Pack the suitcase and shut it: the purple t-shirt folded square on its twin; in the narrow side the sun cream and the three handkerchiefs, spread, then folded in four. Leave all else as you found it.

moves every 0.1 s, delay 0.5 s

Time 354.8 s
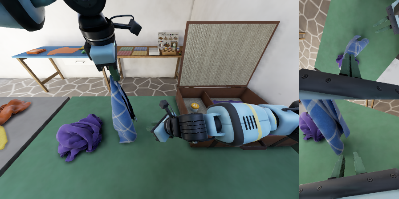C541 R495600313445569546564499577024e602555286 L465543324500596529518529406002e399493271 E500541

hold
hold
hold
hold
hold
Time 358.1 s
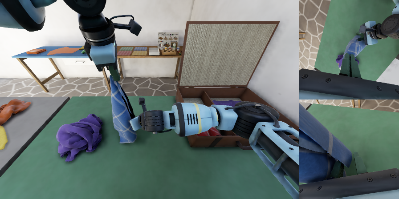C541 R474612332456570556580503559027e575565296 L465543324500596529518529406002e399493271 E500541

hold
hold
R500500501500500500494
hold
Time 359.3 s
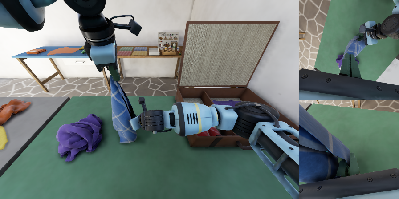C541 R474612332456570556580503559006e575565296 L465543324500596529518529406002e399493271 E500541

hold
hold
hold
hold
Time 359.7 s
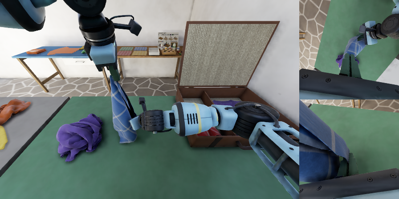C541 R475612332456570556580503559002e575565296 L465543324500596529518529406002e399493271 E500541

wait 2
R503498498499498498500 L498500500500507502500
R505496497499495496500 L496500499499515504500
R506494496499494495500e504484502 L494501498499518504500e493503499
R507494495499495495500e504483502 L493502498499517505500
R508492495499495495500 L492501497499517505500
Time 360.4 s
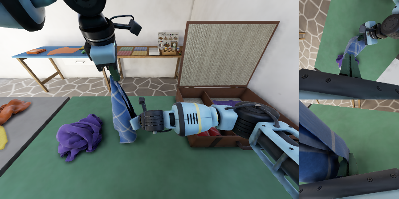C541 R475612332456570556580503559002e575565296 L465543324500596529518529406002e399493271 E500541

R510492494498494495500 L492502497499517505500
R510491494498494494500 L491502497499517504500e488511502
R510490494499494494500 L490503497499517504500e488515505
R510490494499495495500 L489503497499517505500e489513503
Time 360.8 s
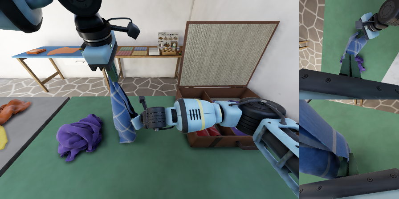C541 R477610331456573552576499564002e577561296 L463544324500596528497528404002e397494271 E500541

R511489493499495495500 L490503496499518505500e491508500
R511488492499494495500 L492503495499518505500
R511488493499494495500 L492502495499517505500
R511490493498495495500 L491503496499517505500
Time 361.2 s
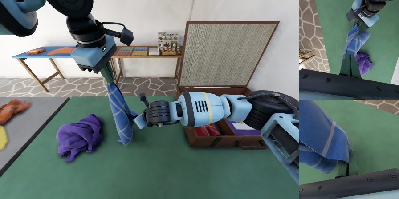C541 R481606329458578547571495571002e580555297 L459544323501596527470526408002e393497271 E500541

R510489494499495495500 L492503496499517504500
R509488494499494494500 L493504495499517504500
R509488493498494494500 L493504495499517504500
R509487493498494495500 L493504495498517504500
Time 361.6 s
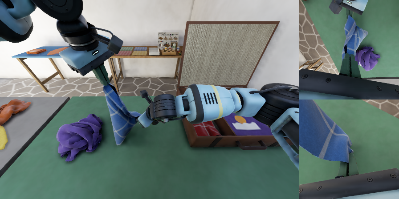C541 R485602326460581543565491576002e583548296 L456546321500597526448522418002e389501271 E500541

R510487493498494495500 L493504494498518504500e493504497
R510487493498494495500 L494504494499518504500e493503496
R510485493498494495500 L493505493499517503500e492505496
R510485493498494494500 L493505493498517503500
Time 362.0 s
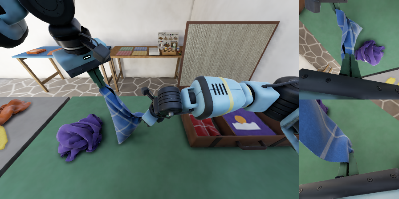C541 R490596323464585538556487582002e586543295 L452547319500597524425516436002e385504271 E500541

R509485493498494494500 L494505493498517504500
R509486493497494495500 L494506493499517504500
R509485493498494495500 L494505493499518504500
R509485493498494495500 L495504493499518504500
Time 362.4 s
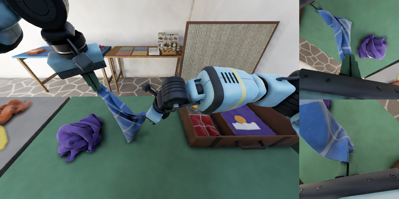C541 R494591320468589532548486587002e588537294 L449549316500598522410510459002e382506270 E500541

R509486492498493494500e502486496 L496505493499518503500
R508487492498494495500 L496506493498517503500
R506487493498494495500 L496505493498517504500
R506488492498494495500 L497505493499517503500
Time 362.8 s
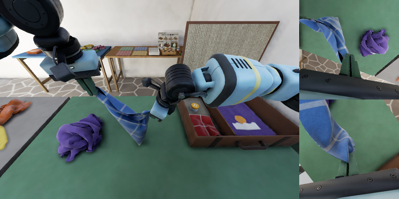C541 R499584316473592526539485591002e590532292 L446552313500598520401504483002e379509269 E500541

R506487492498495496500 L498504493499516502500
R507487491498495497500 L498505492498516502500e496502497
R507487491499495497500 L497505492498516502500
R506487490499495497500 L498504493498516502500
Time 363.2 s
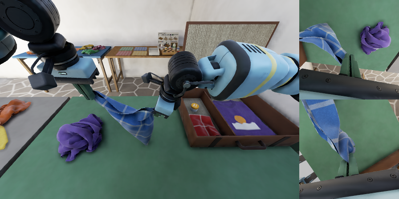C541 R502578313478595522529485595002e591527291 L444554310500598517401498511002e376512268 E500541

R506487490498495497500 L498505492498516502500
R506488491498495497500 L498505492499516502500
R506488491498496497500 L498505493499516502500
R505489491498496497500 L498504493498516502500e498498496
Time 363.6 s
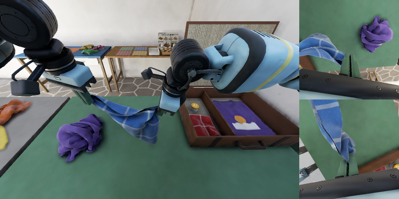C541 R505572310482597517520487597002e591524290 L443556307501599515407495535002e375514267 E500541

R505489491499495497500 L498504493498516502500e499495495
R504490492499495497500 L499503494499516502500e500500499
R503491493498495497500 L499502494499516502500
R503494495498495497500 L499503496498516502500
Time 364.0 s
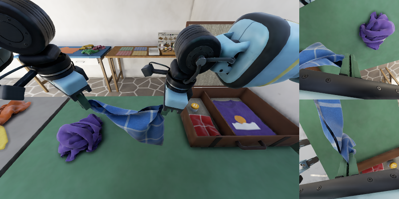C541 R507568306485598514513488598002e592521288 L442558304501599513416494554002e373516267 E500541

R502496496499495497500 L499503497498515502500
R501498498499497498500 L500501498499509502500
L500500499500503501500
hold
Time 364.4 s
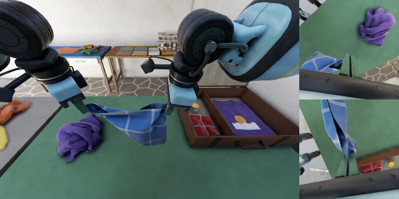C541 R510562302488599511505490599002e592518287 L442560301501599511435492575002e372516265 E500541

hold
hold
hold
hold
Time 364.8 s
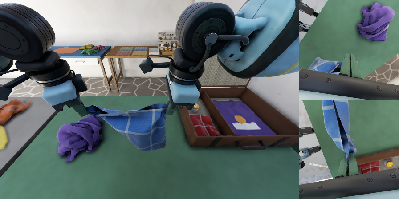C541 R510561300491599508499492600002e591517287 L442561299500600508449493586002e372517266 E500541

hold
hold
hold
hold
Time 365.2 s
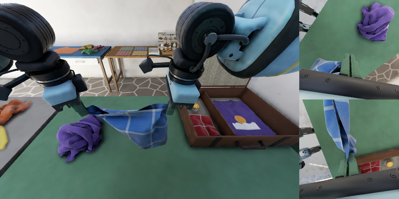C541 R510561300491599508499492600002e591517287 L442561299500600509449492586002e372517266 E500541

hold
hold
hold
hold
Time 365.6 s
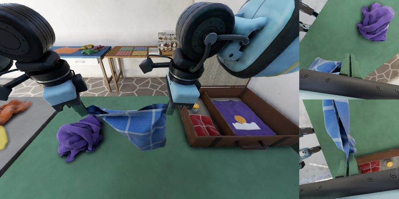C541 R510561300491599508499492600002e591517287 L442561299500600509449492586002e372517266 E500541

hold
hold
hold
hold
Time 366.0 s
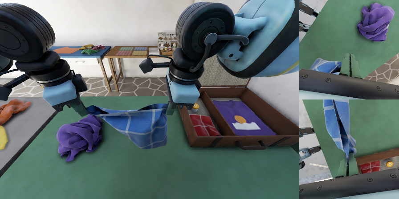C541 R510561300491599508499492600002e591517287 L442561299500600509449492586002e372517266 E500541

hold
hold
hold
hold
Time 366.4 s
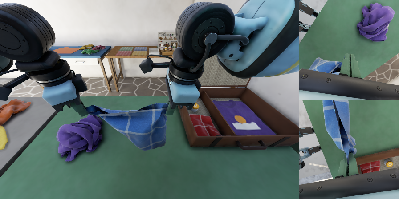C541 R510561300491599508499492600002e591517287 L442561299500600509449492586002e372517266 E500541

B499501500
B492504500
B480509500
B466515500
B455520500
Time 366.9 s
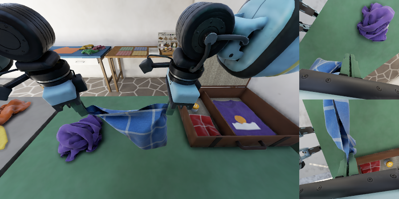C541 R510561300491599508499492600002e591517287 L442561299500600509449492586002e372517266 E500541

B449523500
B448523500
B452521500
B460517500
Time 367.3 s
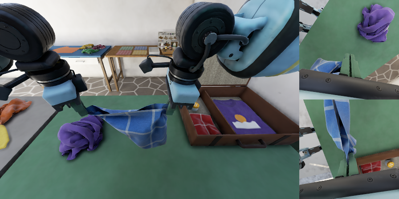C542 R510561300491599508499492600002e590517286 L442561299500600508449493586002e371517264 E500541

B473512500
B487506501
hold
hold
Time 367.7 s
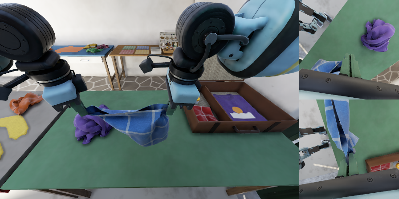C541 R510561300491599509499491600002e590517285 L442561299500600509449492586002e371517264 E500541

hold
R500499498
hold
hold
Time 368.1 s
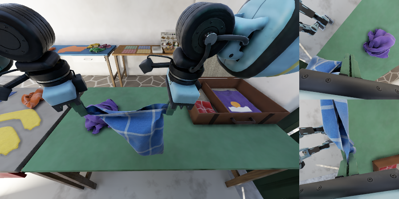C541 R510560300492599509499491600002e591517289 L442561300500600509449492586002e372517267 E500541

hold
hold
hold
hold
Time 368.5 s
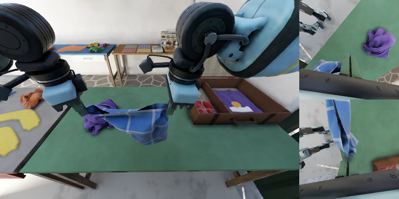C542 R510561300491599508499492600002e591517287 L442561299500600509449493586002e371517266 E500541

R502509502499500499500 L503508502499503500500
R504520504 L506517504499507500500
R506529506499500499500 L508526506498508501500
R508534507499500499500 L509530507499508501500
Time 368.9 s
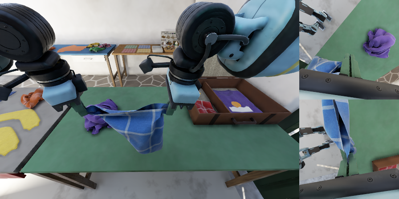C541 R510561300491599508499492600002e591517287 L442561299500600509449492586002e372517266 E500541

R508537508499500498500 L510532508499508500500
R508537509499500498500 L510533508498508500500e508510513
R508537510498500499500 L510534509498507500500
R508538511498500499500e504518502 L510535510499506500500
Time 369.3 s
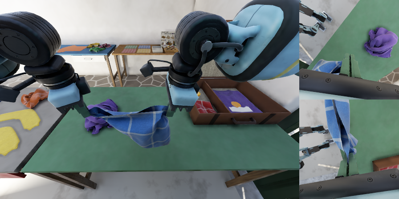C541 R511565301492599507499493600002e591519288 L443564300500600508453493588002e372519268 E500541

R507540512499500498500e501517503 L510536512499505500500
R507541513499500498500e500520503 L509537513498505500500
R507541514498500499500e500522503 L508539513498506500500
R508540516499500499500 L509538515499506500500
